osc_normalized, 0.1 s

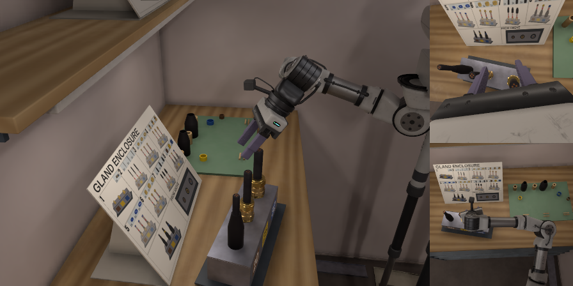R 691 334 245, 54 19 -82, 32 -95 -1, 58. Base. Camera 563 1127 708, 22 -84 -49, -97 -24 -1

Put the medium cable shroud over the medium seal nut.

[0.092, -0.110, -0.011, 0.000, 0.000, 0.000, -0.05, 0.000, 0.000, 0.000]
